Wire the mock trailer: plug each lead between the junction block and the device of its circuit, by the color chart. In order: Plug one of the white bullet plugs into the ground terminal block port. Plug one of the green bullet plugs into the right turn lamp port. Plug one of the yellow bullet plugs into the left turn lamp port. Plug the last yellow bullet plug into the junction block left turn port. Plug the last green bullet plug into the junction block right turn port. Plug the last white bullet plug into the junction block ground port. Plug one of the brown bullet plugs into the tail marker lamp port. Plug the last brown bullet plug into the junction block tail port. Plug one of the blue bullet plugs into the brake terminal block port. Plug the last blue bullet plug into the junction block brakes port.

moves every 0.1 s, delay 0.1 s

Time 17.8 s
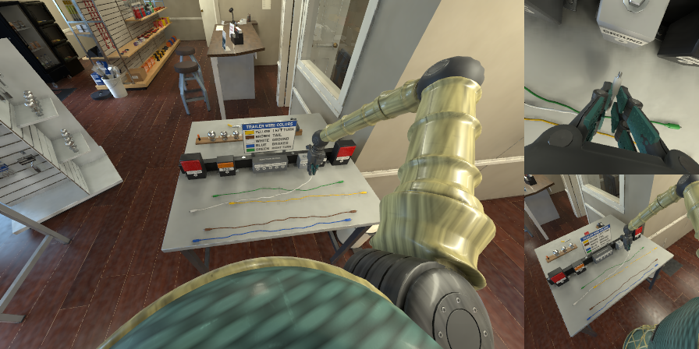C549 R575696431500600500599500512011e616547363

R495507506e495508505
R490513514500499500500e488515511
R490513517e486515512
R493509515e488512510
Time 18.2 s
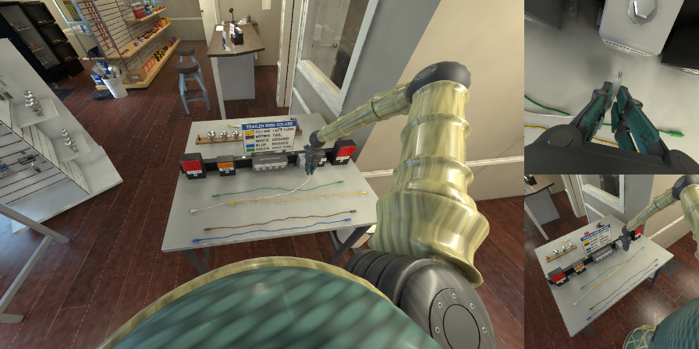C549 R572699435500600499599500513011e613550366

R496504511501500500500e492507506
R497500509e495503503
R498498508e498504502
R498499508
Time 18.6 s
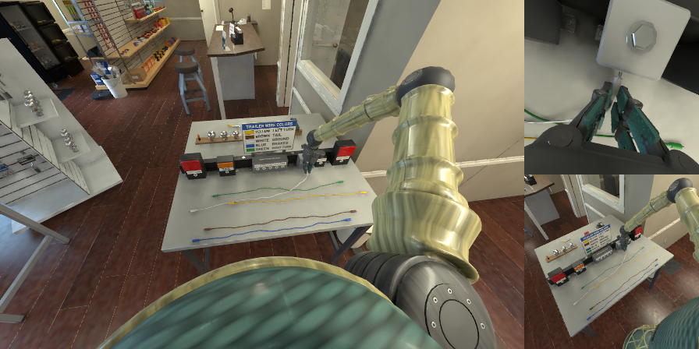C549 R571701440500600500599500513011e609554369

R499500508
R498499509
R498498509
R497498509
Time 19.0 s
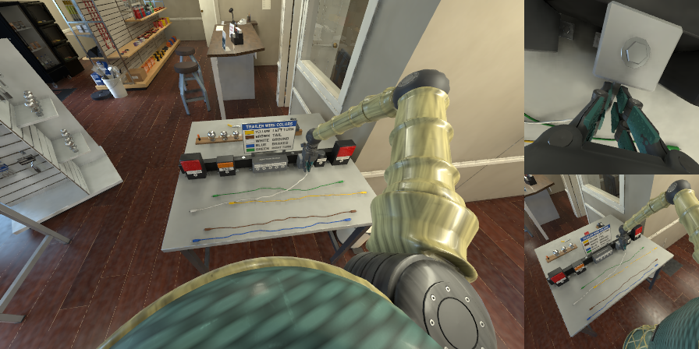C549 R570701443500600499599500513011e608556370

R498498508
R497498507
hold
hold
R497498503
